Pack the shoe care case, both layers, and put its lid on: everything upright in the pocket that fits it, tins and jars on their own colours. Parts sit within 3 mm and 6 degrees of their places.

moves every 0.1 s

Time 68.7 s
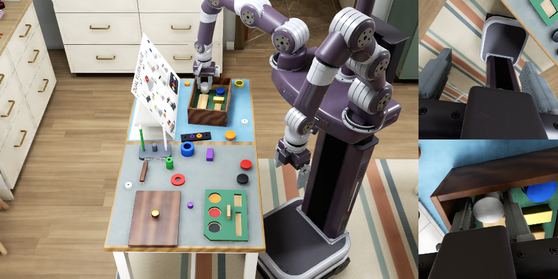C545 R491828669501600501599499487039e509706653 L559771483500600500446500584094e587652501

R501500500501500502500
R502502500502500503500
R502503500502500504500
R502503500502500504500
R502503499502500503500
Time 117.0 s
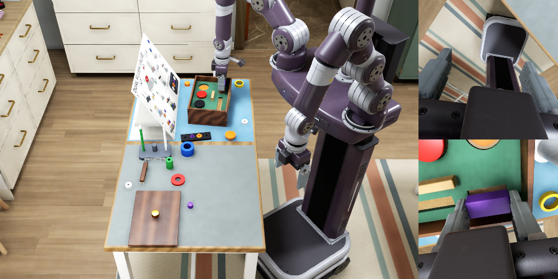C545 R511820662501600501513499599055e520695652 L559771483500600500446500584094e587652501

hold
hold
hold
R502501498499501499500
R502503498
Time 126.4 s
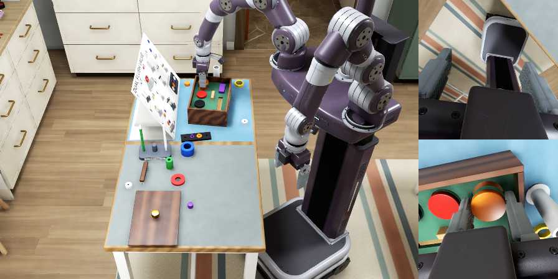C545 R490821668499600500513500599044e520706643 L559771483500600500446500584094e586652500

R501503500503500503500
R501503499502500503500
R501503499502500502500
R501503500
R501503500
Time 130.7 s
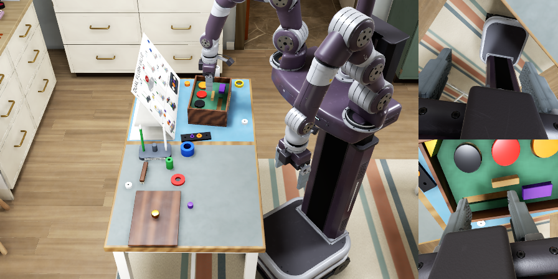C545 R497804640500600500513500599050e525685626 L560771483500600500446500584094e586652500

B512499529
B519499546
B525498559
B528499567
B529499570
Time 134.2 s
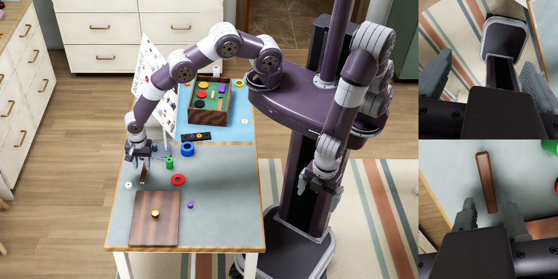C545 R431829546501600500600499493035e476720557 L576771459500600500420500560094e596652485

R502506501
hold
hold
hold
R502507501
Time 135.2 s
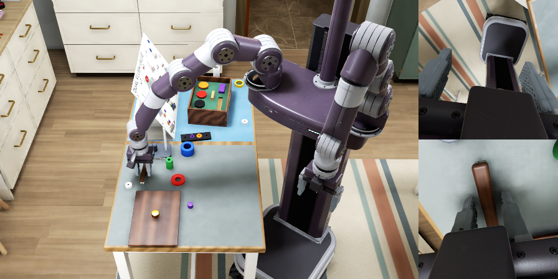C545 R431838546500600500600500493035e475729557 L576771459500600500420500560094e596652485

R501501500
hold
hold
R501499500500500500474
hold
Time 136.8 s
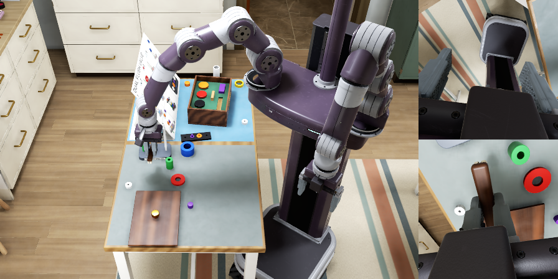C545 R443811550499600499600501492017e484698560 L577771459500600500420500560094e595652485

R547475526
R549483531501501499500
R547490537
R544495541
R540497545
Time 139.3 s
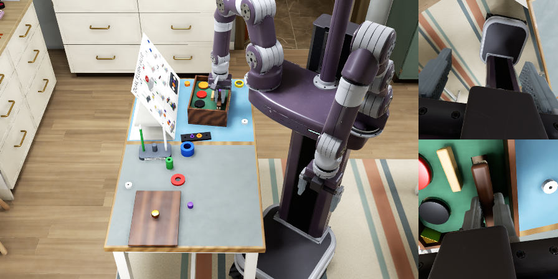C545 R508820635500600500599500487017e517696620 L577771459500600500420500560094e596652485

R501501499500501499500
R500503499499500498500
R500504499498500497500
R500504499498500497500
R500504500498500497500
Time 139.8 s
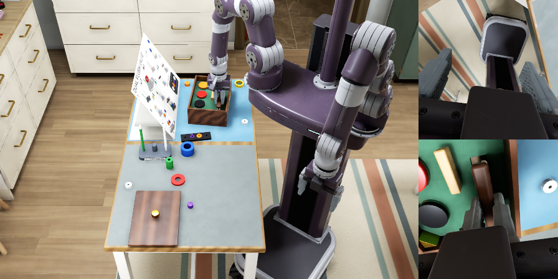C545 R508822635504600498599496486017e516698620 L577771459500600500420500560094e596652485

R500504500
R500503499499500499500
R501502499
R500501501
R499501502
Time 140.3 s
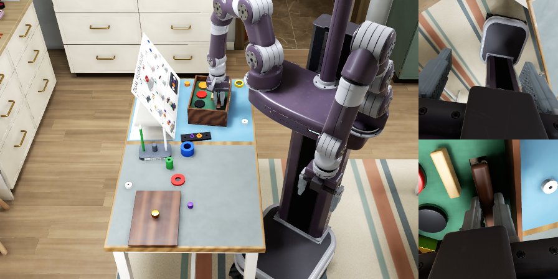C545 R508824635506600496599493486017e515700621 L577771459500600500420500560094e596652485

R499501502
R500502501501500501500
R501502499502500503500
R501502498503500505500
R502502498503500504500
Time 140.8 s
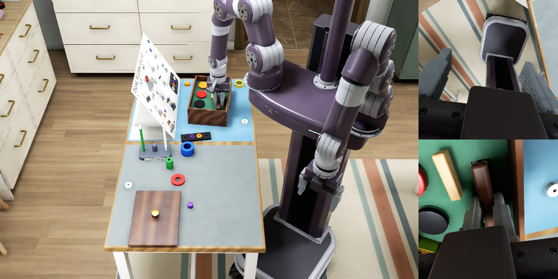C545 R507825635502600499599498486017e515701622 L577771459500600500420500560094e596652485

R502502499502500502500
R501502499
hold
hold
R501499500
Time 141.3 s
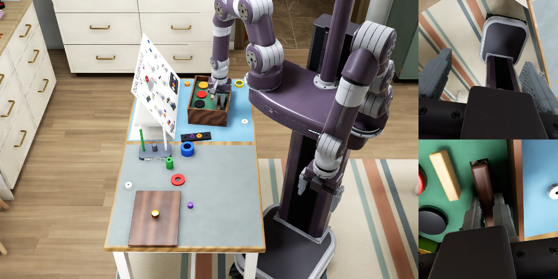C545 R508826635500600500599500486017e516701622 L577771459500600500420500560094e596652485

hold
hold
hold
R500499499500500500510
R500499499500500500506
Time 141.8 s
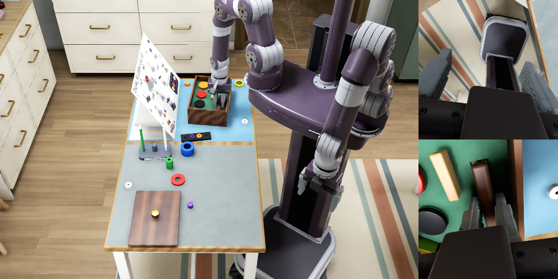C545 R508826635501600500599499486026e516701622 L577771459500600500420500560094e596652485

hold
R501493499
R501484499
R497474492
R492467479500499500500
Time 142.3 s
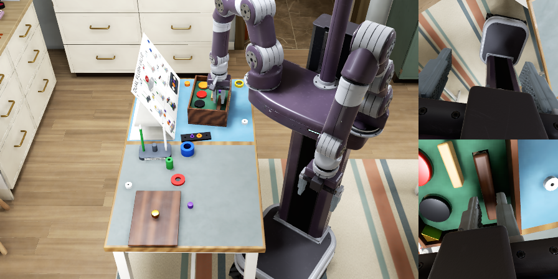C545 R507818633500600501599500486023e516696619 L577771459500600500420500560094e596652485

R487468465
R482476455500499500522
R479485450499498500500
R479491448
R479494447
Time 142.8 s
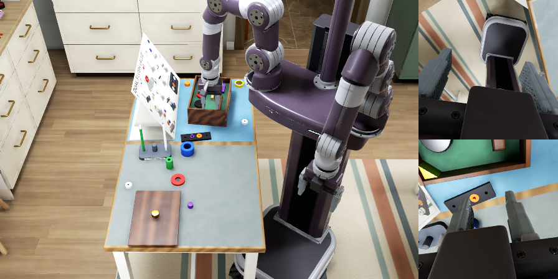C545 R497809609501600501599499489045e510684602 L577771459500600500420500560094e596652485

R478497447499499501500e483497462
R478499447499498501500
R478499447
R478499447500499500500
R477499447500499500500
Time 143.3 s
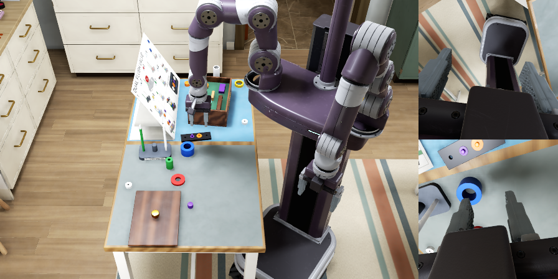C545 R485809582501600501600499491045e499683582 L577771459500600500420500560094e596652485

R477499447
R479499446499498501500
R479500446
R478500446498498500500
R478500446
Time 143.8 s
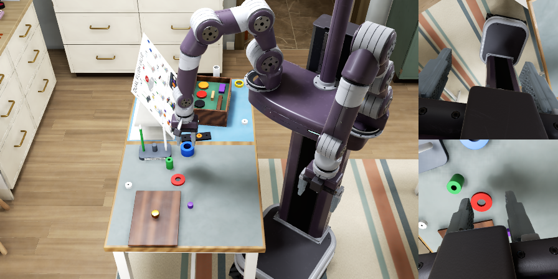C545 R473808554500600501600500494045e496686562 L577771459500600500420500560094e596652485

R478500447
R477500447499499501500
R478500447499498501500
R478500446
R478501447498499500500
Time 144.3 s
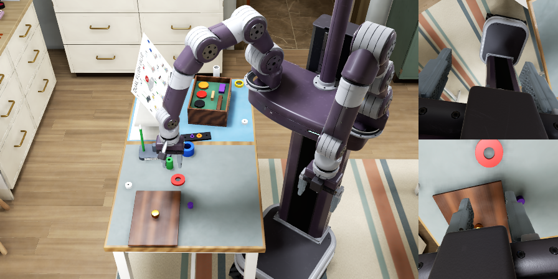C545 R461808527500600501600500496045e493691546 L577771459500600500420500560094e596652486

R478503447499498500500
R478506447499498500500
R479512449
R480518451499499501500
R483524459499499501500
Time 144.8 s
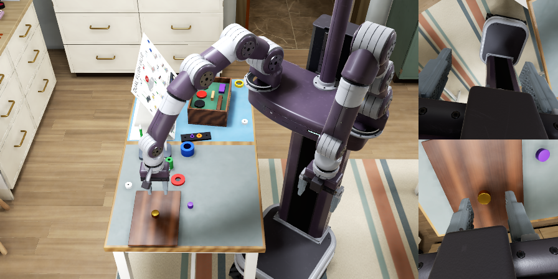C545 R450814501501600501600499498045e489706532 L577771459500600500420500560094e596652486

R488529471
R494528483
R498523493499499501500
R500515498
R501509500
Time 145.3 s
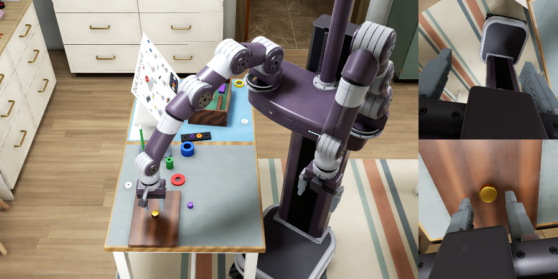C545 R448826494500600500600500499045e488722527 L577771459500600500420500560094e596652486

R500504500499500500500
hold
hold
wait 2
R502500501
R502505501
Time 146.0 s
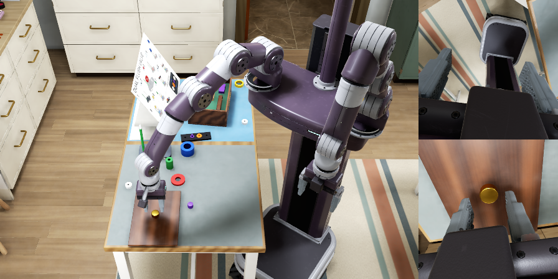C545 R447827494500600500600500499045e487724528 L577771459500600500420500560094e596652486

R502512501
R501516501
R501518501
R501515501
R501510501e505516504
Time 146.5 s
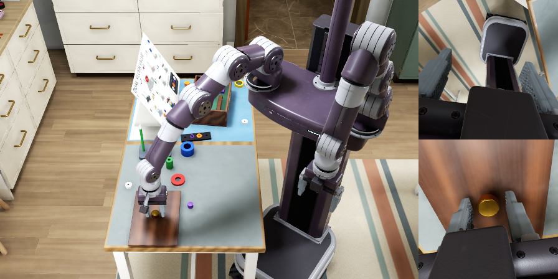C545 R448835494501600500600499499045e487731527 L577771459500600500420500560094e596652486

R501505501
R501503501
hold
hold
hold
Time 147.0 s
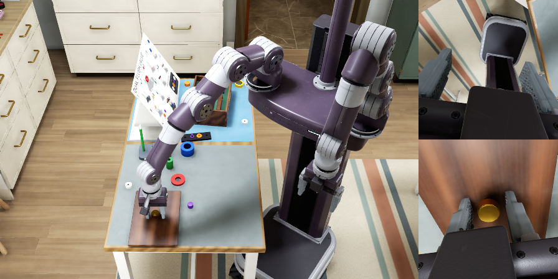C545 R448837494501600500600499499045e488735528 L577771459500600500420500560094e596652486

R501499501500500501460
R501499501500500501460
R501498500500500500460
hold
R501493500
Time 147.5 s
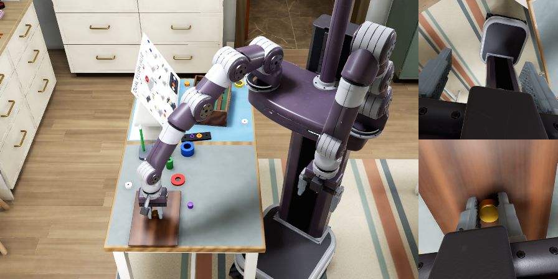C545 R448837494500600500600500499027e488735528 L577771459500600500420500560094e596652486

R501483501
R503468502
R506453506500501500500
R512446511
R519447519500501500500
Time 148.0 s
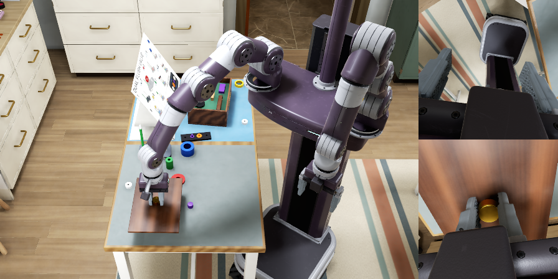C545 R451818497499600499600501498027e490716530 L577771459500600500420500560094e596652486

R526454527
R530461535501501499500
R532470541501501499500
R533479546501501499500
R532486550501502499500
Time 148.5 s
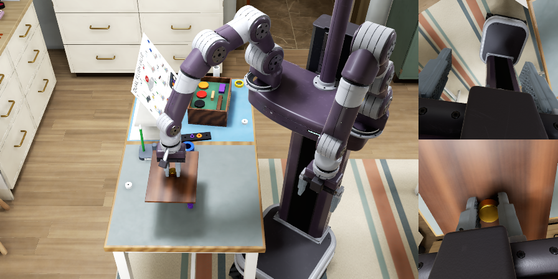C545 R466802517499600499600501497027e499691540 L577771459500600500420500560094e596652486

R530492553
R528496555
R525498556501501499500
R522498557
R520498557501502500500
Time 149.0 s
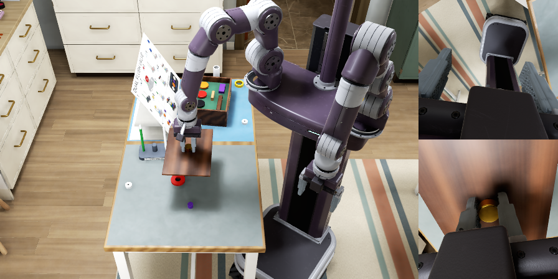C545 R478801545500600499600500495027e504681556 L577771459500600500420500560094e596652485

R518498558
R516499559
R514499559501501500500
R512499559501502500500
R512499559
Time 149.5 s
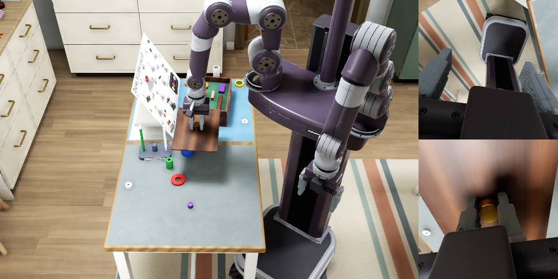C545 R485802575499600499600501492027e506678574 L577771459500600500420500560094e596652485

R511499559
R510499559501501499500
R510499560501502499500
R510499560
R510499559502502500500
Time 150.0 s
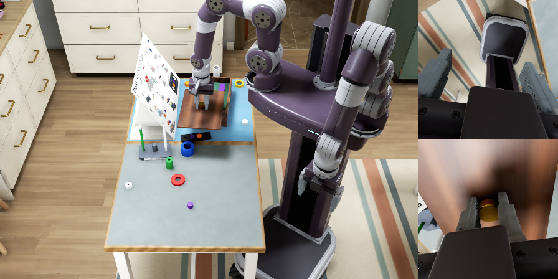C545 R489802606500600499600500491027e508679594 L577771459500600500420500560094e596652485

R510499559
R511500559
R512502559501501499500
R513505558501502499500
R513508554
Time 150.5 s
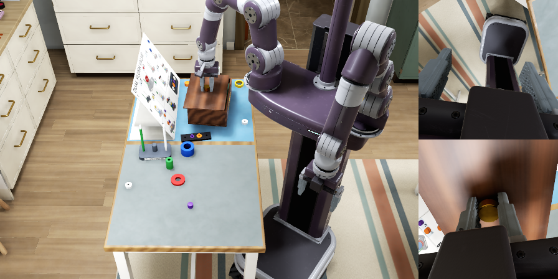C545 R495804636500600500599500488027e513683612 L577771459500600500420500560094e596652485

R513511546501501500500
R511514534
R507515519
R504512508
R502508502
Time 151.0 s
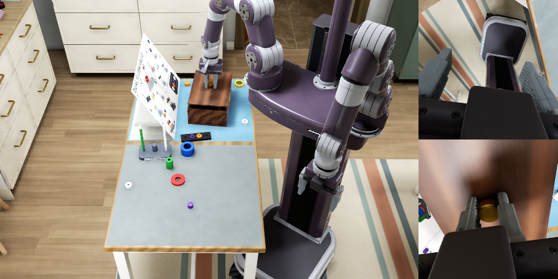C545 R499811649501600500599499487027e515691622 L577771459500600500420500560094e596652485

R501504500
hold
hold
hold
R501499499499501500500
R500500499498501499500
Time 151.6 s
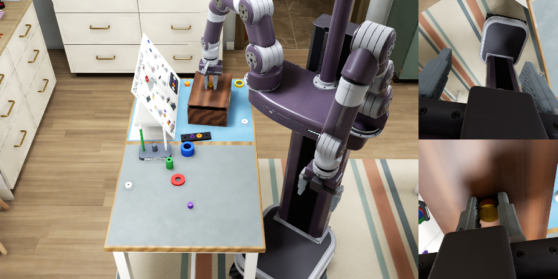C545 R499812649501600499599499487027e515693623 L577771459500600500420500560094e596652485

R500502499498500498500
R500502499
R501502499499500499500
R501501499
R500501500
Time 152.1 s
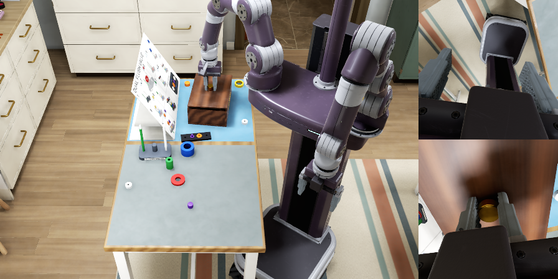C545 R498814648503600497599497487027e513695624 L577771459500600500420500560094e596652485

R498500502
R498500502
R500501501
R501501500501500501500
R502502499502500503500
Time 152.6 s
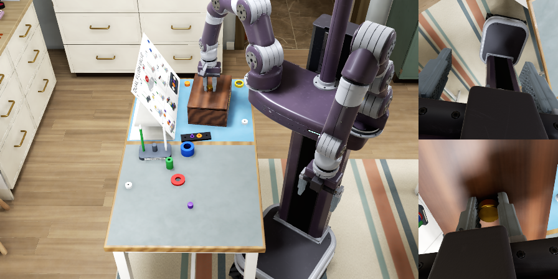C545 R498815649502600498599498487027e513696624 L577771459500600500420500560094e596652485

R502502498
R502502498501500501500
R501502499
hold
hold
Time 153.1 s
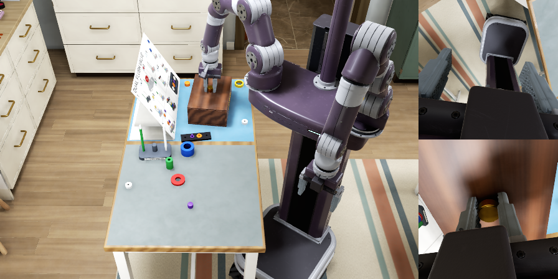C545 R498817649500600499599500487027e513697624 L577771459500600500420500560094e596652485

hold
R500499500
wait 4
R501498499
hold
hold
R501498500500500500510
R501500499500500500505
hold
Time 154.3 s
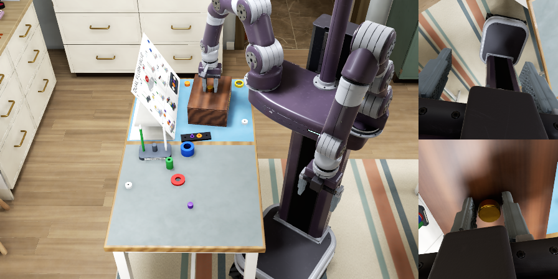C545 R498816649501600499599499487032e513697624 L577771459500600500420500560094e596652485

R501491498501500500500
R501479499
R504466494
R508459488500500500540
R513458480500500500540
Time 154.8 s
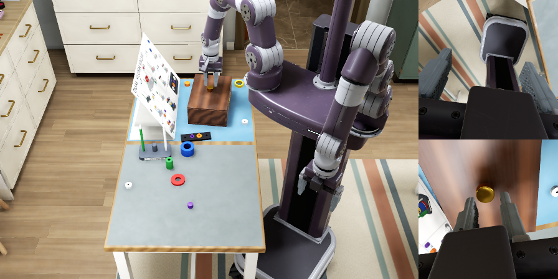C545 R499805647500600501599500487036e516686619 L577771459500600500420500560094e596652485

R517462474500500500540
R517470473499500500527
R516478475
R513485481
R509490486
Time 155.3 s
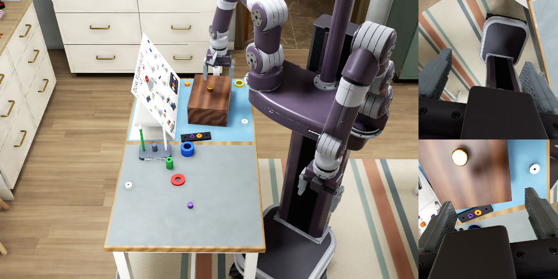C545 R507790634500600501599500487094e524672607 L577771459500600500420500560094e596652485

R506495491
R504497495
R502498498
hold
hold
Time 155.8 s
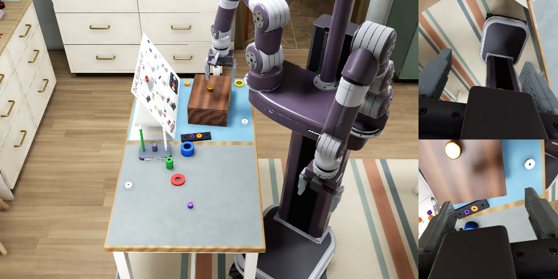C545 R509789632500600500599500487094e525670605 L577771459500600500420500560094e596652485

hold
hold
hold
R500500499
hold
